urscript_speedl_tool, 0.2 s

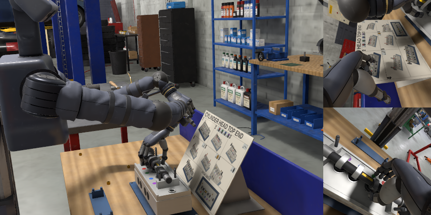R -53 542 1360, -2 100 -2, -94 -3 -35, 44, tips 15 17 124, 21 76 126, 4 76 125, -12 77 122, -27 78 110. L 83 448 1567, 38 92 10, -44 8 89, 67, tips 15 9 124, 15 -102 125, 6 -43 74, -10 -40 66, -22 -40 59. Base. Camera 1452, -1 23 97, 100 5 0

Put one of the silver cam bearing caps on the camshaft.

speedl(in_tool([0.005, -0.001, -0.151, 0.01, -0.06, 0.22]), a=5) # right
rq_move(138) # right
set_thumb([0.000, 0.000, 0.000]) # right
set_index([0.000, 0.000, 0.000]) # right
set_middle([0.000, 0.000, 0.000]) # right
set_ring([0.000, 0.000, 0.000]) # right
set_little([0.000, 0.000, 0.000]) # right
speedl(in_tool([0.020, 0.087, -0.010, -0.15, 0.14, -0.37]), a=5) # left
rq_move(79) # left
set_thumb([0.000, 0.008, -0.004]) # left
set_index([-0.001, -0.014, -0.005]) # left
set_middle([0.000, 0.000, 0.000]) # left
set_ring([0.000, 0.000, 0.000]) # left
set_little([0.000, 0.000, 0.000]) # left
set_base([0.000, 0.000, 0.00])
